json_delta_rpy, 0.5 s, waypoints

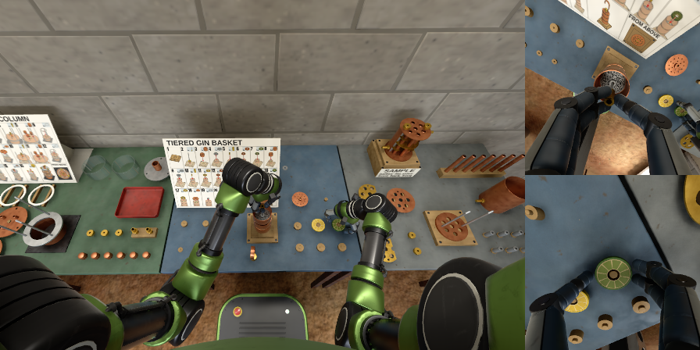R 428 -298 22, 0 -1 -100, -49 -87 1, 54, tips 0 -36 145, 12 35 146, -12 35 147. L 421 -5 211, -1 6 -100, 43 -90 -6, 2, tips 0 10 145, 12 -10 147, -12 -8 146. Base. Head 0 58. Camera 102 -1 912, 53 0 -85, 0 -100 0

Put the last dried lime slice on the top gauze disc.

{"right": {"thumb": {"thumb_x": 0.0, "thumb_y": -0.3, "thumb_z": 0.0}, "index": {"index_x": 0.0, "index_y": -0.1, "index_z": 0.2}, "middle": {"middle_x": 0.0, "middle_y": 0.8, "middle_z": -0.1}}, "left": {"position": {"x": 0.2, "y": 0.3, "z": -13.1}, "rotation": {"roll": 0.0, "pitch": -0.1, "yaw": 0.0}, "grip": 0.00, "thumb": {"thumb_x": 0.0, "thumb_y": -4.8, "thumb_z": -1.9}, "index": {"index_x": 0.0, "index_y": 4.0, "index_z": -1.3}, "middle": {"middle_x": 0.0, "middle_y": 4.2, "middle_z": -1.8}}, "base": {"forward": 0.1, "left": -0.1, "turn_left": 0.0}}
